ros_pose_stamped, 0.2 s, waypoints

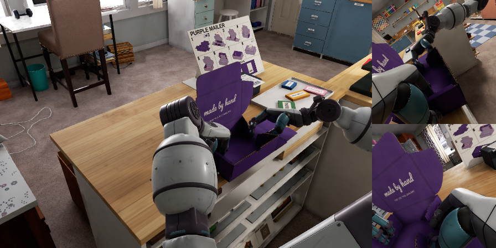R 537 -95 36, 7 90 -44, 100 -9 -3, 19, tips 23 44 149, 30 77 151, 6 88 153. L 550 114 40, 1 -5 -100, -2 100 -5, 5, tips 22 -41 153, 30 -65 154, 6 -68 154. Base. Camera 105 647 652, 61 -56 -57, -68 -74 0
right_pose: {position: {x: 0.5373, y: -0.0949, z: 0.0360}, orientation: {x: -0.631, y: -0.566, z: -0.383, w: 0.368}}
right_gripper: {position: 0.0189}
right_thumb: {thumb_x: 0.0231, thumb_y: 0.0435, thumb_z: 0.1491}
right_index: {index_x: 0.0298, index_y: 0.0774, index_z: 0.1514}
right_middle: {middle_x: 0.0061, middle_y: 0.0883, middle_z: 0.1526}
left_pose: {position: {x: 0.5503, y: 0.1136, z: 0.0395}, orientation: {x: -0.010, y: 1.000, z: -0.027, w: 0.004}}
left_gripper: {position: 0.0048}
left_thumb: {thumb_x: 0.0222, thumb_y: -0.0414, thumb_z: 0.1526}
left_index: {index_x: 0.0297, index_y: -0.0655, index_z: 0.1542}
left_middle: {middle_x: 0.0059, middle_y: -0.0678, middle_z: 0.1541}
base: {forward: 0.0000, left: 0.0000, turn_left: 0.000}

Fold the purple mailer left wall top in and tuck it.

right_pose: {position: {x: 0.5358, y: -0.1099, z: 0.0360}, orientation: {x: -0.631, y: -0.566, z: -0.383, w: 0.368}}
right_gripper: {position: 0.0142}
right_thumb: {thumb_x: 0.0226, thumb_y: 0.0438, thumb_z: 0.1501}
right_index: {index_x: 0.0299, index_y: 0.0770, index_z: 0.1525}
right_middle: {middle_x: 0.0061, middle_y: 0.0828, middle_z: 0.1524}
left_pose: {position: {x: 0.5506, y: 0.1136, z: 0.0394}, orientation: {x: -0.010, y: 1.000, z: -0.027, w: 0.004}}
left_gripper: {position: 0.0000}
left_thumb: {thumb_x: 0.0240, thumb_y: -0.0562, thumb_z: 0.1480}
left_index: {index_x: 0.0291, index_y: -0.0570, index_z: 0.1505}
left_middle: {middle_x: 0.0065, middle_y: -0.0642, middle_z: 0.1514}
base: {forward: 0.0001, left: 0.0002, turn_left: 0.000}
